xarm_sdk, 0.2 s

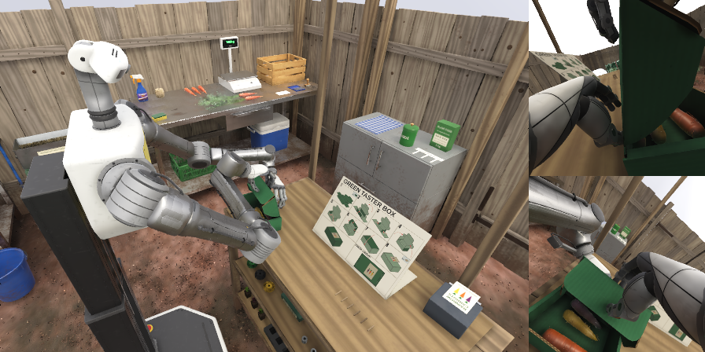R 554 118 1060, 22 3 -97, 97 13 22, 40, tips 14 23 134, 25 79 135, 6 79 135, -12 80 132. L 614 135 918, -32 -42 -85, -19 91 -38, 53, tips 13 -16 134, 25 -85 135, 7 -85 135, -12 -85 131. Base. Camera 124 -809 1822, 35 74 -57, 90 -43 0
right.set_servo_cartesian([554.1, 117.5, 1060.3, 167.1, -0.2, 97.9])
right.set_gripper_position(324)
right.move_thumb(14.1, 23.2, 133.9)
right.move_index(25.0, 79.1, 135.3)
right.move_middle(6.0, 78.8, 135.0)
right.move_ring(-11.6, 79.8, 131.7)
left.set_servo_cartesian([613.9, 134.6, 918.2, -155.9, -21.8, -177.7])
left.set_gripper_position(430)
left.move_thumb(12.9, -16.0, 134.3)
left.move_index(24.8, -84.6, 135.2)
left.move_middle(6.6, -84.9, 135.5)
left.move_ring(-11.7, -85.2, 131.4)
base.move(0.0, 0.0, 0.0)

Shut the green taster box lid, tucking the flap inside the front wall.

right.set_servo_cartesian([535.5, 117.6, 1046.0, 160.0, -0.1, 97.9])
right.set_gripper_position(322)
right.move_thumb(14.2, 23.5, 134.6)
right.move_index(25.0, 78.0, 135.3)
right.move_ring(-11.6, 80.0, 131.7)
left.set_servo_cartesian([613.8, 134.7, 918.1, -155.8, -21.8, -177.7])
left.set_gripper_position(426)
left.move_thumb(12.9, -17.1, 133.3)
left.move_ring(-11.6, -85.4, 131.4)
base.move(0.1, 0.0, 0.0)
